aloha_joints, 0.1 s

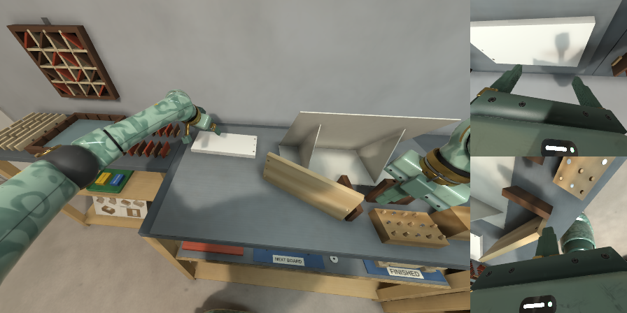R joints 98 81 -90 124 121 -96 122, 407 -337 161, 9 15 -98, -76 -63 -17, 0. L joints 78 26 -67 65 75 -69 -144, 722 169 108, 55 -19 -81, 35 94 2, 100. Torso joints 290. Base. Head 5 46. Camera 166 7 527, 70 6 -72, 8 -100 0
[1.356, 0.447, -1.169, 1.136, 1.312, -1.203, -2.520, 0.91, 1.718, 1.406, -1.566, 2.157, 2.119, -1.667, 2.128, 0.00, 0.290, 0.000, 0.000, 0.000, 0.081, 0.798]

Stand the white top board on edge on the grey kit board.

[1.334, 0.464, -1.152, 1.110, 1.261, -1.114, -2.534, 0.91, 1.718, 1.406, -1.566, 2.157, 2.119, -1.667, 2.128, 0.00, 0.290, 0.000, 0.000, 0.000, 0.081, 0.798]
